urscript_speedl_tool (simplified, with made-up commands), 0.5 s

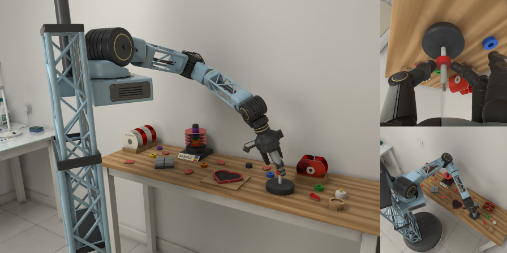R 349 507 1222, 41 91 3, 0 -3 100, 30, tips 0 -28 175, 30 100 174, 0 26 178, -30 100 174. Camera 1403, -1 25 97, 100 3 0

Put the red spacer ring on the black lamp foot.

speedl(in_tool([0.029, -0.003, 0.063, -0.01, 0.00, 0.02]), a=5)
rq_move(230)
set_thumb([0.000, 0.000, 0.000])
set_index([0.000, 0.000, 0.000])
set_middle([0.000, 0.000, 0.000])
set_ring([0.000, 0.000, 0.000])
